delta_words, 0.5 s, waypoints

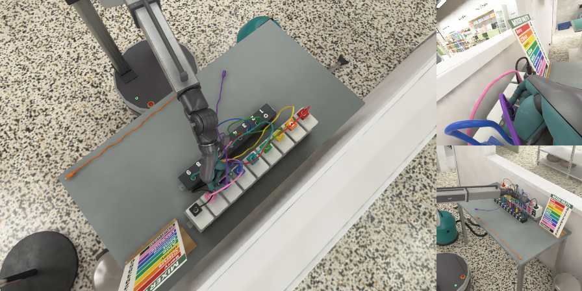R 45 790 89, 67 62 -41, -59 11 -80, 0, tips 19 35 105, 19 57 103, 7 32 70, -8 28 63, -17 31 56. Base. Camera 948, 2 96 27, 100 -2 0

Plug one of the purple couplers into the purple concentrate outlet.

R left 1 down 3 away 1 tipaway 0 open 1t500510493i501493495m500501507r499501505l500500502 B500500500
